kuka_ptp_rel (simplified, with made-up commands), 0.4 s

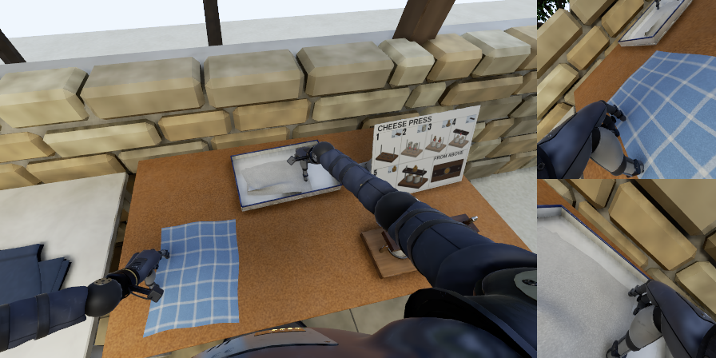R joints 41 20 -44 44 36 -36 11, 678 -254 22, -1 0 -100, 100 10 -1, 68, tips 14 -10 124, 15 103 125, 6 43 75, -10 40 66, -21 39 59. L joints 40 67 -102 111 -12 -36 91, 361 279 23, 0 0 -100, -96 27 1, 51, tips 15 -1 125, 15 -92 125, 7 -43 74, -10 -41 66, -21 -39 59. Torso joints 911. Base. Camera 122 -13 753, 58 -11 -81, -19 -98 0

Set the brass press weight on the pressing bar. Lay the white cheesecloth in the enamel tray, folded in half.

R: PTP_REL {A1 0.10, A2 -0.14, A3 -0.01, A4 -0.36, A5 0.12, A6 0.15, A7 -0.20}
R: GRIP(56.1)
R: SET_thumb({thumb_x 0.1, thumb_y 10.2, thumb_z 1.5})
R: SET_index({index_x 0.0, index_y -8.7, index_z 1.7})
R: SET_middle({middle_x 0.0, middle_y 0.1, middle_z -1.0})
R: SET_ring({ring_x 0.0, ring_y 0.0, ring_z -1.5})
L: PTP_REL {A1 0.06, A2 -0.03, A3 -0.01, A4 -0.02, A5 0.10, A6 0.01, A7 -0.07}
L: GRIP(51.3)
